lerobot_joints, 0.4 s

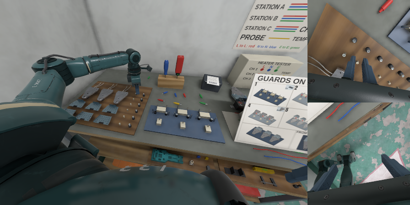R joints 66 77 -60 127 90 -99 48, 346 -320 109, 0 0 -100, 0 -100 0, 110. L joints 87 61 -90 86 89 -88 -25, 500 381 72, 1 0 -100, -76 -64 -1, 18. Torso joints 372. Base. Head 29 43. Camera 102 41 455, 64 36 -68, 49 -87 0
{"right_j1.pos": 66.1, "right_j2.pos": 77.0, "right_j3.pos": -59.6, "right_j4.pos": 126.6, "right_j5.pos": 90.0, "right_j6.pos": -98.8, "right_j7.pos": 48.3, "right_grip.pos": 100, "left_j1.pos": 87.5, "left_j2.pos": 60.9, "left_j3.pos": -89.6, "left_j4.pos": 86.0, "left_j5.pos": 88.6, "left_j6.pos": -87.6, "left_j7.pos": -24.7, "left_grip.pos": 16, "t1.pos": 372.0, "forward.pos": 0.0, "left.pos": 0.0, "turn_left.pos": 0.0, "pan.pos": 29.4, "tilt.pos": 43.0}

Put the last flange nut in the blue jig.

{"right_j1.pos": 66.1, "right_j2.pos": 77.0, "right_j3.pos": -59.6, "right_j4.pos": 126.6, "right_j5.pos": 90.0, "right_j6.pos": -98.8, "right_j7.pos": 48.3, "right_grip.pos": 100, "left_j1.pos": 84.7, "left_j2.pos": 57.8, "left_j3.pos": -89.2, "left_j4.pos": 74.1, "left_j5.pos": 88.0, "left_j6.pos": -85.0, "left_j7.pos": -34.0, "left_grip.pos": 16, "t1.pos": 372.2, "forward.pos": 0.0, "left.pos": 0.0, "turn_left.pos": 0.0, "pan.pos": 29.4, "tilt.pos": 43.0}
